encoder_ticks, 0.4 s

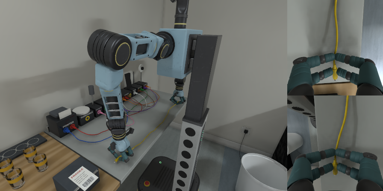R joints 25 81 -111 133 7 -47 87, 96 -270 10, 0 7 -100, 100 3 0, 0, tips 19 -6 109, 19 7 109, -19 11 107, -19 -11 108. L joints 19 98 -97 118 36 -21 49, 122 420 10, -1 -6 -100, -99 11 0, 0, tips 19 6 109, 19 -7 109, -19 -11 107, -19 11 107. Torso joints 801. Base. Camera -232 823 566, 47 -79 -40, -85 -52 2
2335,2973,790,3561,2123,1511,3038,0,19,-6,109,19,7,109,-19,11,107,-19,-11,108,2259,3166,943,3395,2461,1815,2607,0,19,6,109,19,-7,109,-19,-11,107,-19,11,107,801,0,0,2048

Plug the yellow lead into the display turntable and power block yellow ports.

2484,2920,865,3595,2383,1397,2615,0,19,1,104,19,-3,102,-19,4,103,-19,-3,103,2272,3139,1127,3462,2660,1610,2199,0,19,-1,104,19,3,101,-19,-4,103,-19,4,103,801,0,0,2048
